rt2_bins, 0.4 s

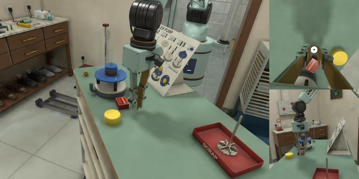R 876 -123 52, 1 -1 -100, 92 -40 1, 22. Camera 1507 66 499, -82 -26 -50, -35 93 8

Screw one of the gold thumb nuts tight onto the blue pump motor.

0 103 82 173 128 128 131 255
